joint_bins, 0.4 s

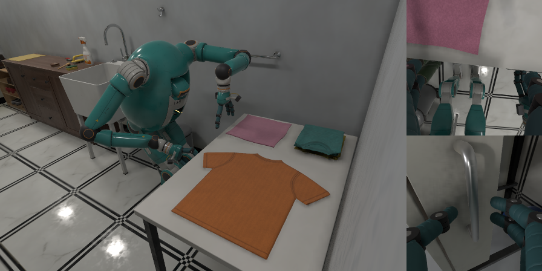R joints -8 43 -26 126 -53 -28 -94, 370 -231 692, 91 20 -36, -37 2 -93, 41, tips 0 -30 145, 12 28 147, -12 28 147. L joints 107 28 -70 95 -95 93 0, 435 -62 860, 0 0 -100, 0 -100 0, 126, tips 0 75 145, 12 -74 147, -12 -74 147. Torso joints 404. Base. Camera 927 -1049 1408, -46 73 -50, 86 50 -6

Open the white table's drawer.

135 128 126 124 132 127 126 85 128 128 128 128 128 128 128 128 128 128 128 128 128 128 128 128 255 128 128 128 128 128 128 128 128 128 128 128 128 128
